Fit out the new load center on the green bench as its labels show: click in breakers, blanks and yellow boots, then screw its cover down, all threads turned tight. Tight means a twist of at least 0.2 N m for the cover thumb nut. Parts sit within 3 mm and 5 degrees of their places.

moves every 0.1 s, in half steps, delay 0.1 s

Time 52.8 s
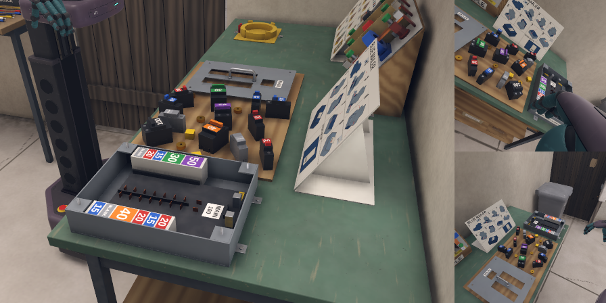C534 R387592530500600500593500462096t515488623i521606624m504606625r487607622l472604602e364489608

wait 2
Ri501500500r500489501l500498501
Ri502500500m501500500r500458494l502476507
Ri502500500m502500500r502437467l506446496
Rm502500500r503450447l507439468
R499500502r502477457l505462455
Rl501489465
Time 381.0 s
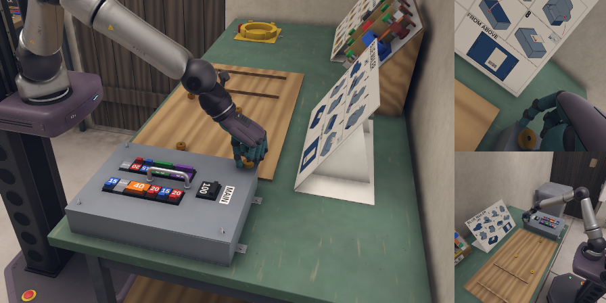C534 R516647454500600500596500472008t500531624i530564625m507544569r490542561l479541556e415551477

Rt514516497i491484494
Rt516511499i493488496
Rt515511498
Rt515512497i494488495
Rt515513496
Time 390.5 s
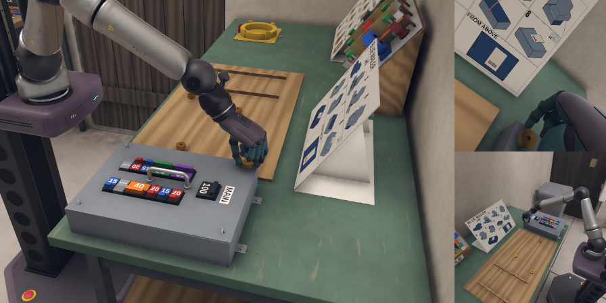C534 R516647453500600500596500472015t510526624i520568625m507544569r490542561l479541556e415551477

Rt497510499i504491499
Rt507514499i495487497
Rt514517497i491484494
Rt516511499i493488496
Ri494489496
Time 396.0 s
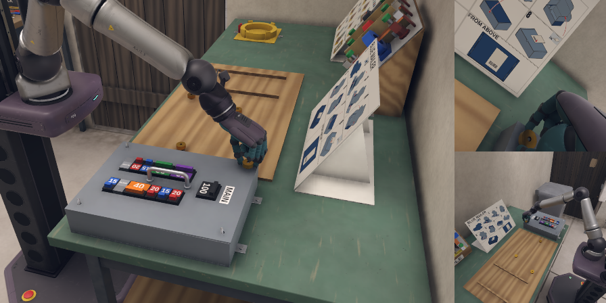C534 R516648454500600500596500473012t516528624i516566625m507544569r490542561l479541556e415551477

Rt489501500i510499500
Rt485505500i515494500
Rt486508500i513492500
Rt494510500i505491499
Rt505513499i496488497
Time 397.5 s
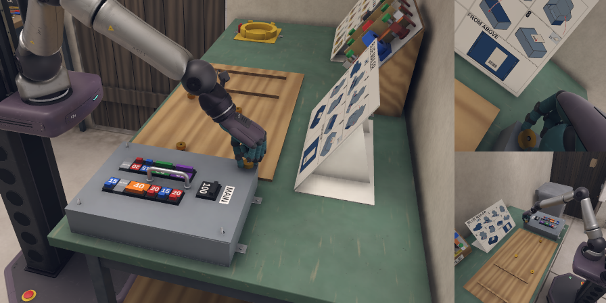C534 R516648454500600500596500473005t504532624i522561625m507544569r490542561l479541556e415551477

Rt512518494
Rt510512497i499490497
Rt509500499i499501499
Rt509495500i498507500
Ri499506500
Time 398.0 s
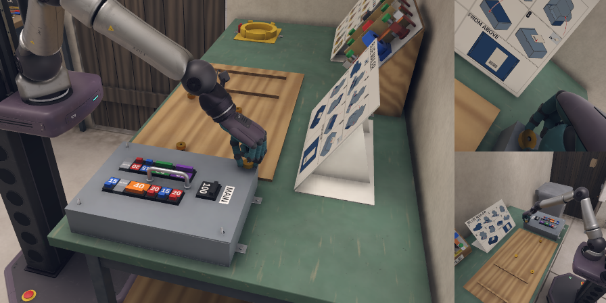C534 R516648454500600500596500473010t508529624i516564625m507544569r490542561l479541556e414551477

Rt503498500
Rt500499500i501501500
hold
Ri499500500
Ri499500501m500500503r500500502l500499501
Rt500499501m499500505l500498503
Rt500496501i500502500m499499503
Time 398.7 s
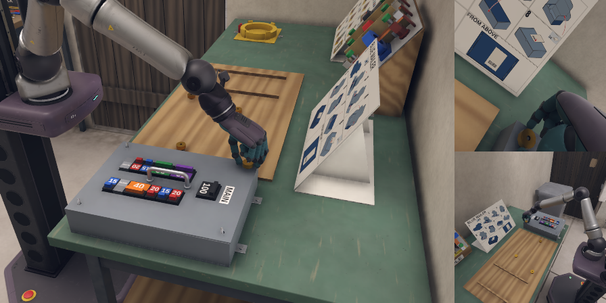C534 R516648453500600500596500472017t515525624i515570625m507544570r490542562l479541556e415551477

Rt500494501i500504500m500500502r500500502l500499502
Rr500499501
Rr500499501
Rr500499501
hold
Rr500499501
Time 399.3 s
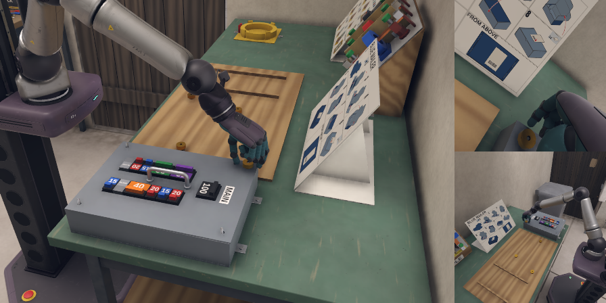C534 R516648454500600500596500472025t515519625i515574626m507543574r490541565l478539559e415551477

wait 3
R497496501
R497488501
R497474501
R498456499
R498440499
R499432508500496500500
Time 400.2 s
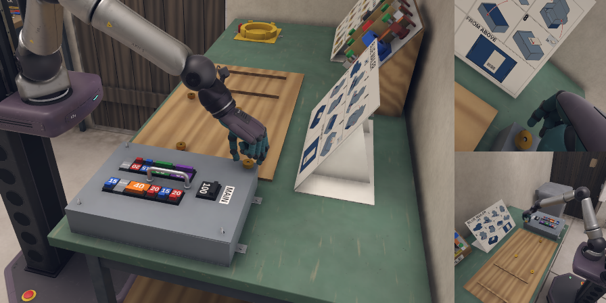C534 R516644453500600500596500472025t515519625i515574626m507543574r490540566l478539559e413550477

R497432521500490500500
R497444542500476500500
R496458568500462500500
R493474600500450500500
R491486629500442500500
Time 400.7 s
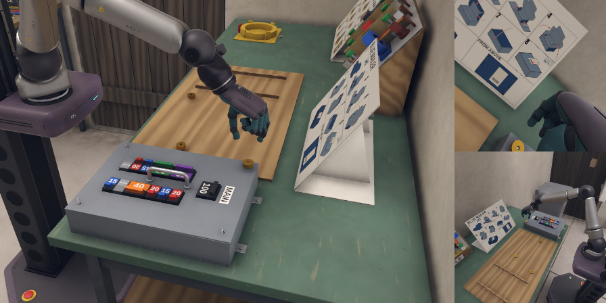C534 R516632459500600500599500484025t515519625i515574626m507543574r490540566l478539559e408546478

R491492651500438500500e491508481
R492494662500436500500
R492496667501436498500
R491496669503436499500
R489504670502436501500
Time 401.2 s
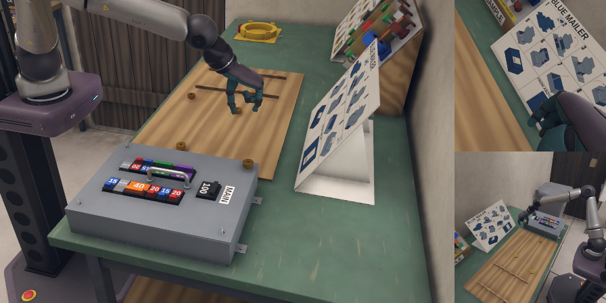C534 R515630490500600499596500528025t515519625i515574626m507543574r490540566l478539559e406548475

R490514668502436501500
R490536666500438500500
R492558662500438500500
R491574649503438499500e590574498
R492582628503440499500e590586498
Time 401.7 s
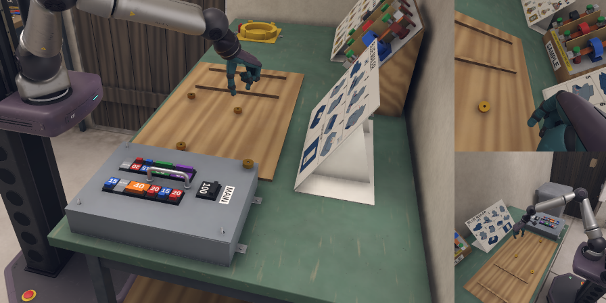C534 R514635526500600499573501569025t515519625i515574626m507543574r490540566l478539559e418554475

R492572597503450499500e576580501
R494552567500464500500e557560505
R496530540500478500500e535538505
hold
hold
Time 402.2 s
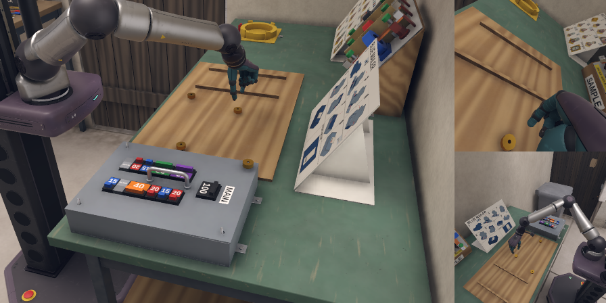C534 R513649547500600500545500589025t515519625i515574626m507543574r490540566l478539559e433569476

hold
R498504499
R496528498
R496554498
R496564500
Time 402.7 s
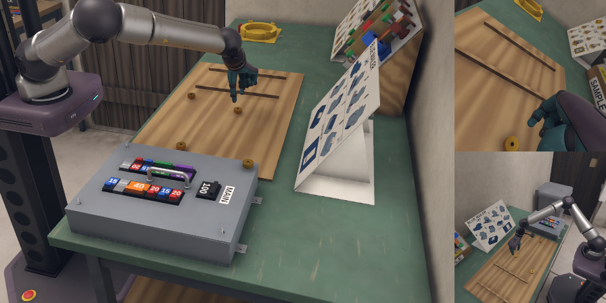C534 R513652547500600500544500590025t515519625i515574626m507543574r490540566l478539559e434570476

R496558500
R496544500
R498530499
R498516499
hold
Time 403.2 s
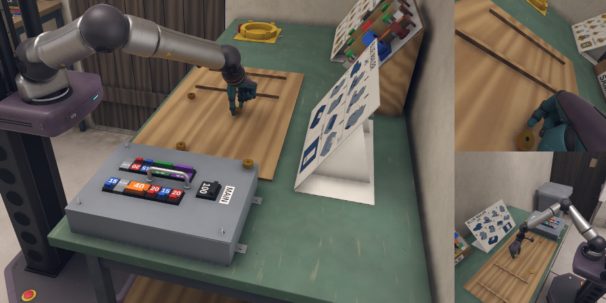C534 R513663548500600500544500590025t515519625i515574626m507543574r490540566l478539559e437575475

hold
R498500499
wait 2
Rt500513500i500488500
Rt501505499i501495499
Rt500505500i500495500
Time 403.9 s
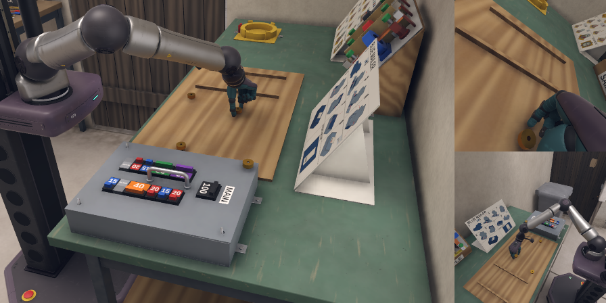C534 R513663547500600500544500590021t515521625i515572626m507543574r490540566l478539559e437576475

Rt500501500i500498500
Rt500506499i500493499r500500499
Rt500505500i500495500r500500501
Rt500504499i500496499r499500500
Rt500508498i501492498m500500498r500500498l501501499
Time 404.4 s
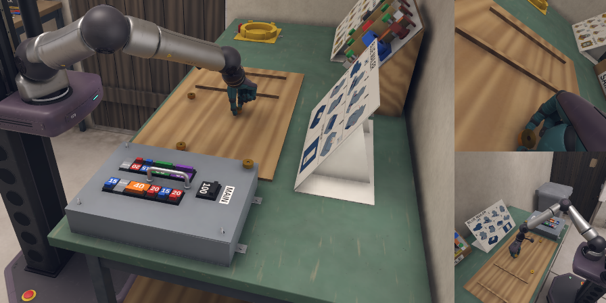C534 R513663547500600500544500590012t515528625i515565626m507543574r490540566l478539559e437576475

Rt501512496i502488496m500500497r500500497l501501497
Rm500500497r500500497
R498490499t501512497i502488497m500500497r500500497l501500497
R498478499m500500497r500500497
R498458499m500500497r500500497l500500498
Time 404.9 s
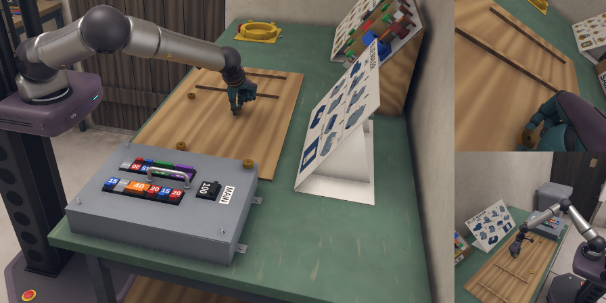C534 R513663547500600500544500590010t515529624i515564625m507544571r490540562l479540556e437576475

R498434499
R496416498m500500497r500501497l500500498
R498406499
R496412498m500500497r500501497l500501498
R497426501
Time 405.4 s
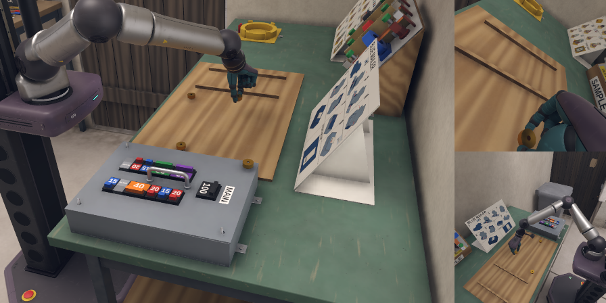C534 R513650547500600500544500590010t515529624i515564626m507544566r490541558l479540553e433569476

R498448499m500501498r500501498l500501499
R498470499
hold
Rm500501499r499501499l500501499
hold
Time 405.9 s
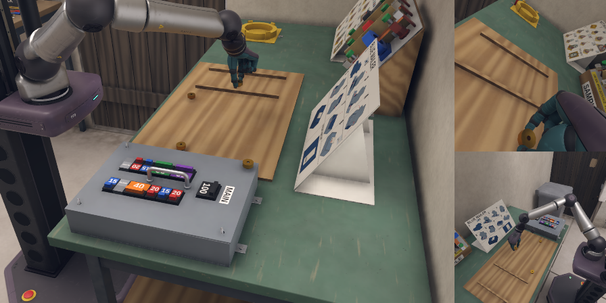C534 R513639547500600500544500590011t515529624i515564626m507545564r490542556l478541552e430564477

hold
R498486499
R499472497
R497458488501506498500
R496454474501514498500e472476494
R492460448500530500500e453464488
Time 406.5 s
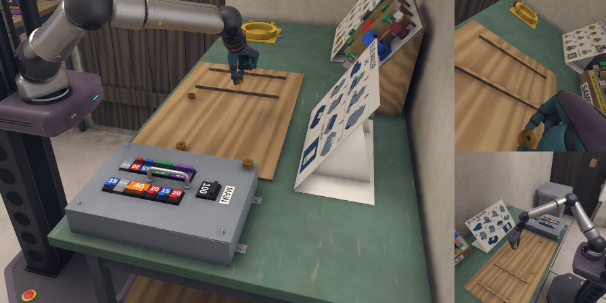C534 R513636547500600500545500590011t515529624i515564626m507546563r490543555l478542551e429563477

R491470422500542500500
R490480389500552500500
R488486364500558500500
R487490346500560500500
R486494339500562500500
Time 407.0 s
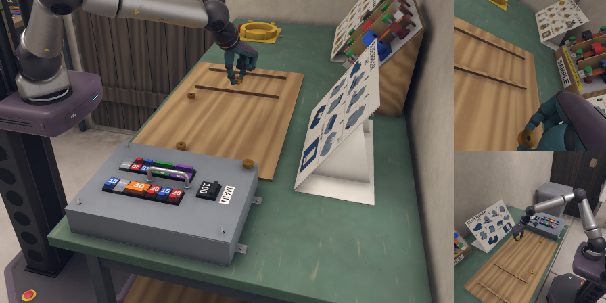C534 R511630529500600500569500572011t515529624i515564626m507546563r490543555l478542551e416554474

R485496336500562500500
R485496336500562500500
R485496334498560499500
R485498334498560499500e464480508
R485498334497562501500e474486508
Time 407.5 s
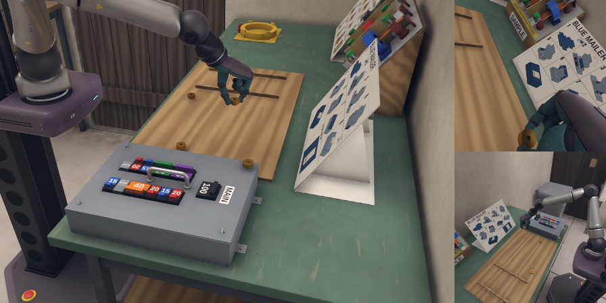C534 R508629494501600500594499534011t515529624i515564626m507546563r490543555l478542551e401546474

R486498337499562502500e487488510
R486500337500562500500
R486502337498560499500
R486506337498562499500
R486510337498562499500
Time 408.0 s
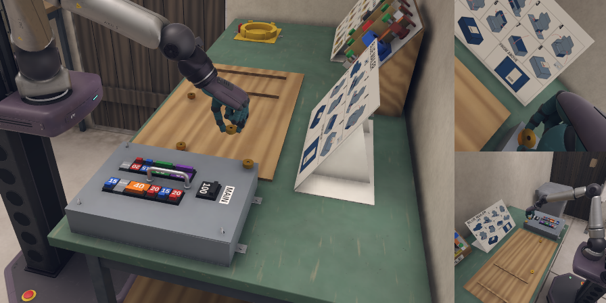C534 R506629459500600500599500489011t515529624i515564626m507546563r490543555l478542551e398544476

R485516336498562499500
R486522337498560499500
R486528339497560501500
R487530346497560501500e558546482
R490526364497560501500
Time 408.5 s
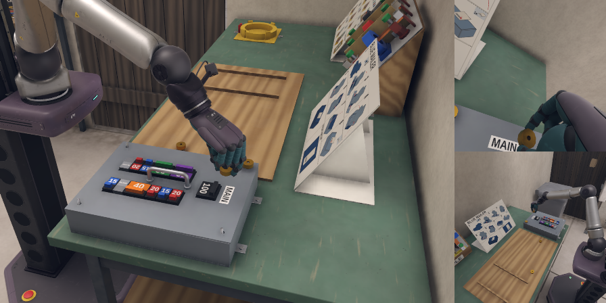C534 R503633423500600500584500446011t515529624i515564626m507546563r490543555l478542551e406547475

R490522389498556499500
R493514421498544499500
R497508448498530499500
R499504473497516501500
R498500490
